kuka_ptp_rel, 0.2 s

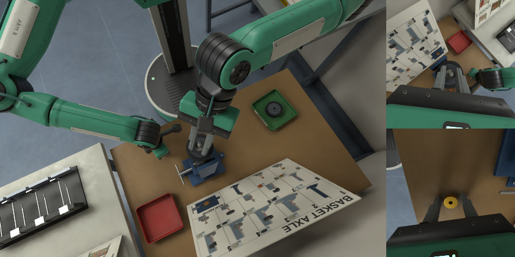R joints 73 45 -103 101 -109 69 -45, 538 -238 15, 0 -2 -100, 96 26 -1, 45. L joints 87 13 -78 90 -110 73 32, 656 -107 346, 39 -38 -84, -71 -71 0, 21. Torso joints 625. Base. Camera 757 -125 812, -30 4 -95, 34 94 -7

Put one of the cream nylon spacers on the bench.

R: PTP_REL {A1 0.03, A2 0.01, A3 0.03, A4 0.03, A5 0.04, A6 0.06, A7 -0.01}
L: GRIP(8.3)
